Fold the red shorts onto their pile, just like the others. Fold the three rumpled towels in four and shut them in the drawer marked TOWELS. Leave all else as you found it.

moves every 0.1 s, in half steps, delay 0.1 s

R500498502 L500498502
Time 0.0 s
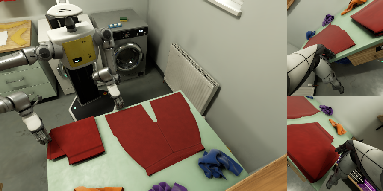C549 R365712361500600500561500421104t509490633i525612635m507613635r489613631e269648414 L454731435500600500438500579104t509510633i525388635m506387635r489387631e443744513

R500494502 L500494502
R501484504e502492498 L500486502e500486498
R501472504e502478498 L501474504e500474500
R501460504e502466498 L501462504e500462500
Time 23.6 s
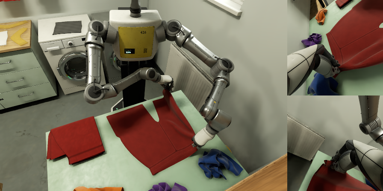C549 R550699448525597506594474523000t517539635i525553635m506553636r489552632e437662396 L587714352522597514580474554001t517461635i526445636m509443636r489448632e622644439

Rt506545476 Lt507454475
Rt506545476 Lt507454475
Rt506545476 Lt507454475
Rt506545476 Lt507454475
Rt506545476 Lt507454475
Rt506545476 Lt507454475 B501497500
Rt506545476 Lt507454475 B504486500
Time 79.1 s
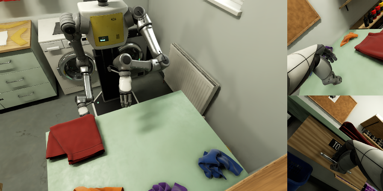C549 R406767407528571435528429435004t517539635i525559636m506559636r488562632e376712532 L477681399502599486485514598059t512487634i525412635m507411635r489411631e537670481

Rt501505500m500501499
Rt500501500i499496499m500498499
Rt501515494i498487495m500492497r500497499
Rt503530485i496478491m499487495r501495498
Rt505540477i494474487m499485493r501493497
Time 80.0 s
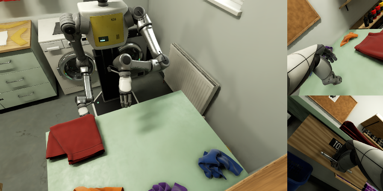C549 R406768407528571435528430435000t518546633i525557636m507554635r489561631e376712532 L477681399502599486485514598059t512487634i525412635m507411635r489411631e537670481

R481492549t504536479e481486538
R478492555t504536479e484484542
R477492558t504536479e486482543
R477492558t504536479e486482545
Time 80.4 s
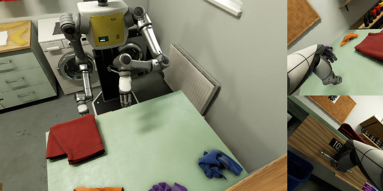C549 R403768415528571435528430435000t518546633i525556636m507554635r489561631e373710539 L477680399502599486485514598059t512487634i525412635m507411635r489411631e537670481

R479492557t504536480e488480545
R479490557t504535480e488480543
R477492558t504536480e490478543
R477492560t504536480e490478543
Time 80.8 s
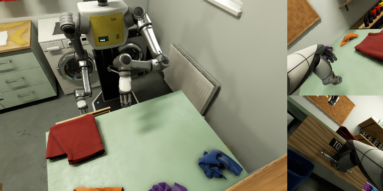C549 R398768426528571435528430435000t518546633i525556635m507554635r489561631e371706547 L477681399502599486485514598059t512487634i525412635m507411635r489411631e537670481

R479492559t504536480m499491495e490478543
R479492559t504536480e490476541
R479492557t503536480e491476538
R479492559t503536480e491476538
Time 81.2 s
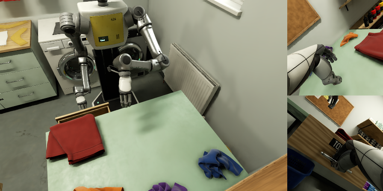C549 R394768435528571435528430435000t518546633i525556635m506554635r489561631e369702555 L477681399502599486485514598059t512487634i525412635m507411635r489411631e537670481

R479492559t503535480
R481492557t503535480
R481492551t503535480r499494498
R486492542t503536479
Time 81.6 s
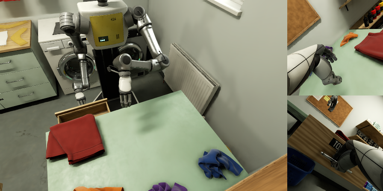C549 R389768447528571435528430435000t518545633i525556635m506554635r489561631e367697562 L477681399502599486485514598059t512487634i525412635m507411635r489411631e537670481

R490492534t503535480
Rt503536479
R498492513t503536480r501494497
R502490508t503535480
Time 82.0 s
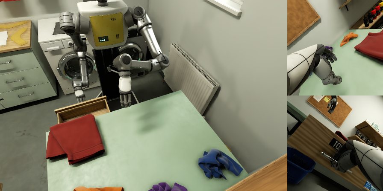C549 R386768452528571435528430435000t518546633i525556635m506554634r488560631e366695565 L477681399502599486485514598059t512487634i525412635m507411635r489411631e537670481

Rt503535480
Rt503535480
R499490515t503535480
R496492521t502535480m500492496
R493492528t502535480
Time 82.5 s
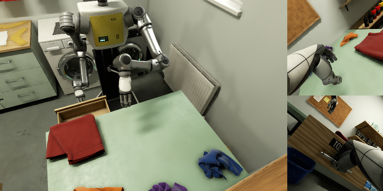C549 R386768454528571435528430435000t518545633i525556635m506554634r489560630e366695565 L477681399502599486485514598059t512487634i525412635m507411635r489411631e537670481

R490492533t502535480
R489492539t502535480
R488492541t502535480
R488492541t502535480
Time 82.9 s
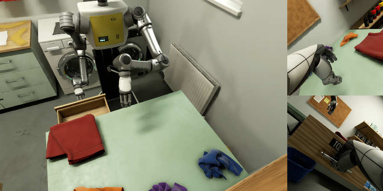C549 R384768459528571435528430435000t518546633i525556635m507554635r489560630e366692568 L477681399502599486485514598059t512487634i525412635m507411635r489411631e537670481

R488492541t502535480
R490492541t502535480
R489492539t502535480
R492492532t502535480
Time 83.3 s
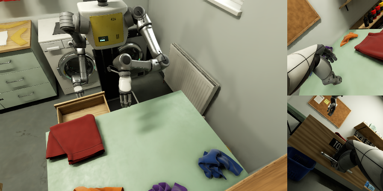C549 R381768465528571435528430435000t518546633i525556635m507554635r489560630e365689571 L477681399502599486485514598059t512487634i525412635m507411635r489411631e537670481

R495492525t502535480
Rt502535480
Rt502535480
Rt502535480
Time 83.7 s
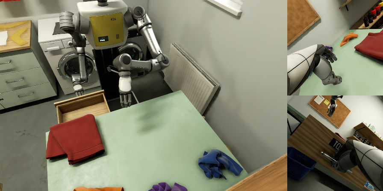C549 R379768469528571435528429435000t518546633i525556635m507554635r489560630e364688573 L477681399502599486485514598059t512487634i525412635m507411635r489411631e537670481

Rt502535480
R502492510t502535480
R501492514t502535480m498493496
R500492518t502535480
R496492523t501535480m499493496
R495492527t501535481
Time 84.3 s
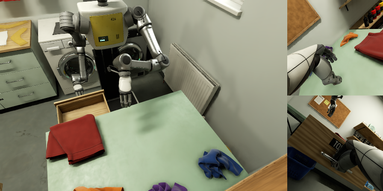C549 R379768470528571435528430435000t518546633i525556635m505553635r489560630e364687574 L477681399502599486485514598059t512487634i525412635m507411635r489411631e537670481

R494492530t501535481
R492492532t501535481
R492492532t501535480
R494492532t501535480
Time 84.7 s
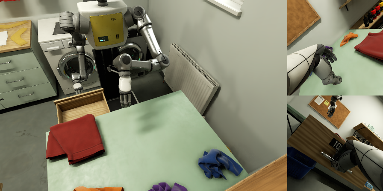C549 R377768474528571435528430435000t518546633i525556635m507553635r489560630e364686575 L477681399502599486485514598059t512487634i525412635m507411635r489411631e537670481

R497492525t501535480
R498492521t501535481
Rt501535481
Rt501534481r500494497
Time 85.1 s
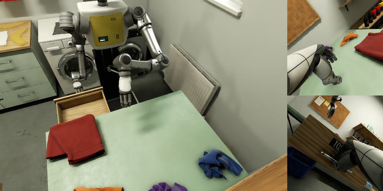C549 R375768478528571435528430435000t518546633i525556635m507553635r489560630e363684577 L477681399502599486485514598059t512487634i525412635m507411635r489411631e537670481

Rt501535481
Rt501534481i494477488
Rt500527487i496482492m499495498r500496498
Rt500509496i498494497m500498499r500498499
Rt500499500i500501500m500501500r500501500
Ri501500500
Ri501501500m500501500r500501500
Rt500501499m500501499r500501500
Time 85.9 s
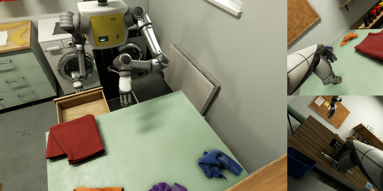C549 R376767478528571435528429435000t517542634i525558636m507555635r489561631e363684577 L477681399502599486485514598059t512487634i525412635m507411635r489411631e537670481

Rt500499499i500502499m500502499r500503500
Rt499494499i500507499m500509499r500507500
Rt498489500i500512499m500513499r500511500
Rt497485501i500513500m500518499r500512500
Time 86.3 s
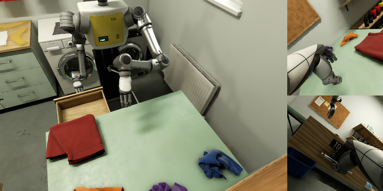C549 R376767478528571435528429435006t517539633i525562635m507561634r489566631e363683577 L477681399502599486485514598059t512487634i525412635m507411635r489411631e537670481

Rt498491501i500508501m500510501
Rt499497501m500503501r500503501
Rr500499501
Rr500497500
Rr500497500
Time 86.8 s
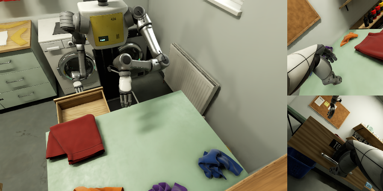C549 R376767479528571435528429435028t515529634i525572636m507573635r489575632e363683578 L477681399502599486485514598059t512487634i525412635m507411635r489411631e537670481

hold
hold
R494488513
R490476524
R488460531
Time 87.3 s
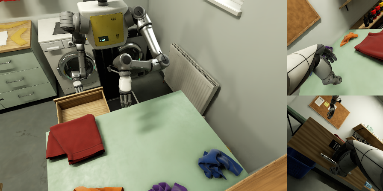C549 R375766480528571435528429435027t515529634i525572636m507572635r489573631e363683578 L477681399502599486485514598059t512487634i525412635m507411635r489411631e537670481

R489448527
R486436513502500502500
R482426500505500503500
R473420489507500503500
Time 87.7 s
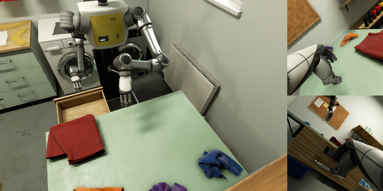C549 R373756484527572436529430434027t515529634i525572636m507572635r489573631e362674585 L477680399502599486485514598059t512487634i525412635m507411635r489411631e537670481

R467420486504500501500e495460525
R464424485504500501500e540486519
R466432482507500503500e558504513
R470440473509498504500e521504504
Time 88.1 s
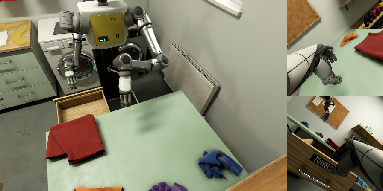C549 R365738481526576440530435430027t515529634i525572636m507572635r489573631e362666591 L477680399502599486485514598059t512487634i525412635m507411635r489411631e537670481

R476448460511496506500e468496494
R482452438513496506500e423494480
R489456425513496506500e391494466
R502460418514496508500
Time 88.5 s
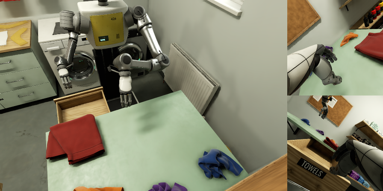C549 R361729473524582448534442426027t515529634i525572636m507572635r489573631e357665590 L477680399502599486485514598059t512487634i525412635m507411635r489411631e537670482

R513464420514496508500
R524466426514496508500
R529468431514494508500
R533472430514494508500
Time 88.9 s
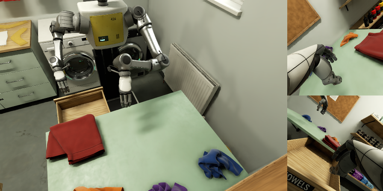C549 R364721455521589459540454421027t515529634i525572636m507572635r489573631e326661575 L477681399502599486485514598059t512487634i525412635m507411635r489411631e537670481

R536476426514496509500
R536478424514496509500
R536478426514494509500
R537476428516494511500
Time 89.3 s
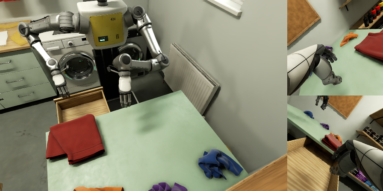C549 R370717439517594469545465418027t515529634i525572636m507572635r489573631e293646534 L477681399502599486485514598059t512487634i525412635m507411635r489411631e537670481

R535476430516496511500
R531474431514496511500e503432328
R530470435514494509500e516430352
R531464439512494508500e524430373
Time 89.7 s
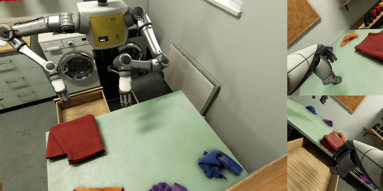C549 R377713424511598481550478416027t515529634i525572636m507572635r489573631e288632494 L477681399502599486485514598059t512487634i525412635m507411635r489411631e537670482

R532458447512494508500e527442399
R537450452510494508500e528448415
R543444459509494506500e530454427
R544442465507494505500
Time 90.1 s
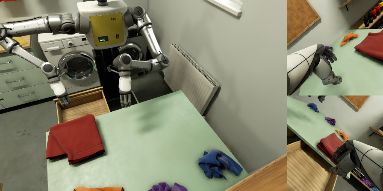C549 R384704413506599490554488417027t515529634i525572636m507572635r489573631e293620472 L477681399502599486485514598059t512487634i525412635m507411635r489411631e537670482

R543444471507494505500
R535454479505496505500
R526464489503498504500
R513480495502498502500
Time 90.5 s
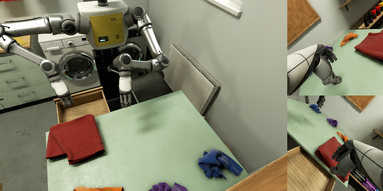C549 R391695407503600495557494418027t515529634i525572636m507572635r489573631e298613462 L477681399502599486485514598059t512487634i525412635m507411635r489411631e537670482

R506490501
hold
hold
hold
B506501500
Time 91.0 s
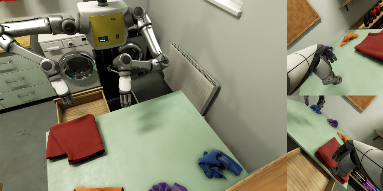C549 R392693406503600496558495419027t515529634i525572636m507572635r489573631e299613460 L477680399502599486485514598059t512487634i525412635m507411635r489411631e537670482

B515502500
B527503499
R503502495500500500500 B537504499
B545506500
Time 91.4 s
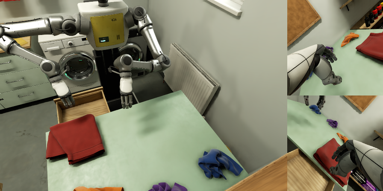C549 R395692402503600496558495419027t515529634i525572636m507572635r489573631e302613455 L480680395502599486485514598059t512487634i525412635m507411635r489411631e540670477

B550507500
B554507499
B555507499
B552506500
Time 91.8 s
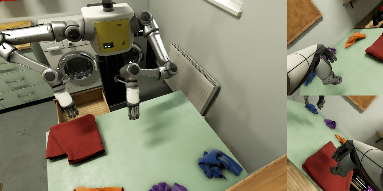C549 R406693384503600496558495419027t515529634i525572636m507572635r489573631e312613438 L490681376502599486485514598059t512487634i525412635m507411635r489411631e550670459

B548506500
B542505499
B533504499
B522503500
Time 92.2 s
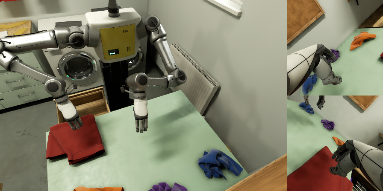C549 R415693368503600496558495418027t515529634i525572636m507572635r489573631e322612421 L499681360502599486485514598059t512487634i525412635m507411635r489411631e560670441

B511502500
hold
R499496506
hold
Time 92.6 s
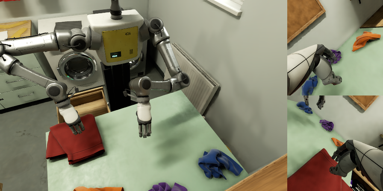C549 R419693361503600496558495418027t515529634i525572636m507572635r489573631e325612416 L503681354502599486486514598059t512487634i525412635m507411635r489411631e563670436

hold
hold
hold
hold
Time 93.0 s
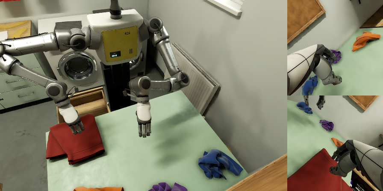C549 R419693361503600496558495418027t515529634i525572636m507572635r489573631e325613416 L503681354502599486486514598059t512487634i525412635m507411635r489411631e563670436

hold
hold
hold
R511498492t500497500i500503500m500503500r500503500 L503500504500502500500t501495500i500503500m500503500r500503500
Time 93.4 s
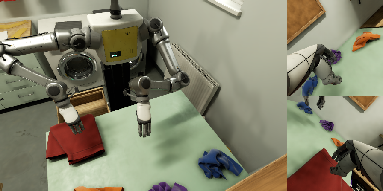C549 R418693362503600496558495418027t515529634i525572636m507572635r489573631e325613416 L503680354502599486486514598059t512487634i525412635m507411635r489411631e563670436

R523498481t499494500i500506500m500506500r500506500 L505500503500506500500t500497500i500501500m500501500r500505500
R537498468500498500500t499491500i500509500m500509500r500509500 L509500504502508500500t501488499i500506500m500503500
R545498459t499491500i500509500m500509501r500509500 L511502504502510502500t500499500i500501500r500501500
R550496452500498500500 L511504502504512501500t500498500i500502500r500501500
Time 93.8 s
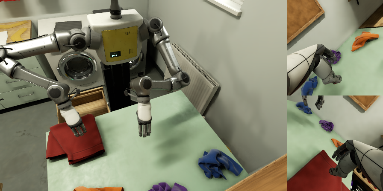C549 R422693357503600496558495419038t514524634i525578636m507578635r489578631e327619412 L504681354502599487489514598053t513482634i524414635m507413636r489415631e565670437

R551498447498498500500m500503500 L513504502504512501500t499504500m500503500
R552496445498498500500 L512504500502512500500t500502500
R552498445498498500500 L512506500502512500500
R550496445498498500500 L512508500504512501500
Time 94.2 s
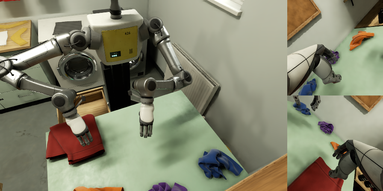C549 R431693348503600496559495419050t513518634i525584636m507584636r489584631e335631402 L506682354501599489496511599050t513481634i524416635m507415636r489415631e568669438

R548498444 L514508497504514501500
R545496440498498498500 L514510497502514502500
R543498441498496498500 L512508498502512502500
R539500441 L511510496502512500500
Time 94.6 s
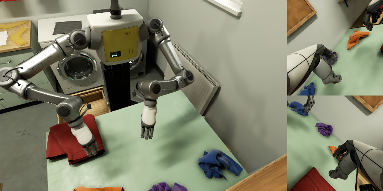C549 R443693333503600496560495420050t513518634i525584636m507584635r489584631e345638392 L509684353500600492507508599050t513482634i524416635m507417636r489416631e571668440

R539500439 L513510493504512499500
R537504440e553512461 L513512493504512499500
R537508440e556514463 L513512491504512501500
R537512438 L514516489504512499500
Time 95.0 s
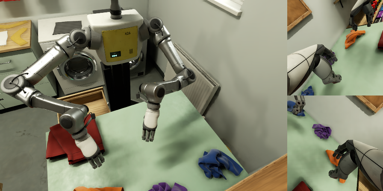C549 R451694320503600496562495421050t513518634i525584636m507584635r489584631e355641384 L511687351499600495516505599050t513482634i524416635m507417636r489416631e573666441

R537518438 L514516487504512499500
R533520441498500500500 L514516487504512499500
R528518446 L514514487504510499500
R520514457 L510512490502508500500
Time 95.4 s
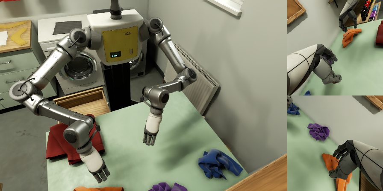C549 R458698307503600497562495421050t513518634i525584636m507584635r489584631e367645377 L513691348500600498524502597050t513482634i524416635m507417636r489416631e574665440

R514510469 L507510495502506500500
R507504484 L504504499
hold
hold
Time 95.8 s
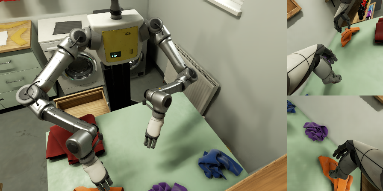C549 R462701299503600496562495422050t513518634i525584636m507584635r489584631e373647375 L515693346500600500529500596050t513482634i524416635m507417636r489416631e574664439

hold
R512504500500502500500t500499500i500501500m500501500r500501500
R524512495500504500500t500497500i500503500m500503500r500503500
R535520491502506502500
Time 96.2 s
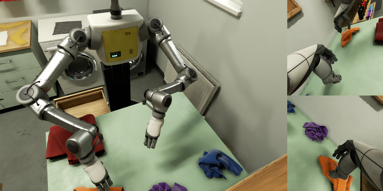C549 R462701299503600496561495421050t513518634i525584636m507584635r489584631e374647375 L515693346500600500529500596050t513482634i524416635m507417636r489416631e574664439

R540526488502508502500
R544532485502510502500
R544536487500512502500
R540540488500512502500
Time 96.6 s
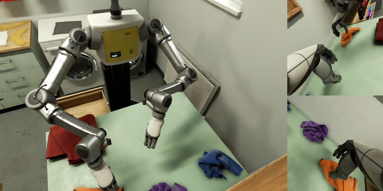C549 R470707296502600498557497418055t513515634i525587636m507587635r489587631e384651372 L515693346500600500529500596050t513482634i524416635m507417636r489416631e574664439

R535542491500510502500
R529544492500510502500
R525546493500510502500
R519548494500508502500e549518503
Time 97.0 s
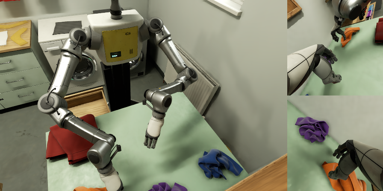C549 R477716293501600500550499414055t513515634i525587636m507587635r489587631e395657372 L515693346500600500529500596050t513482634i524416635m507417636r489416631e574664439

R515550495
R510548498
R504548501
R500538502
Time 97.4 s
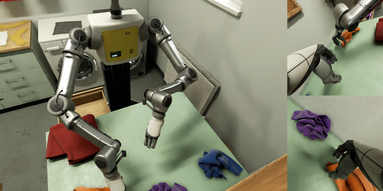C549 R481727292500600500547501412055t513515634i525587636m507587635r489587631e403661373 L515693346500600500529500596050t513482634i524416635m507417636r489416631e574663440

R498528502
R501514504
hold
hold
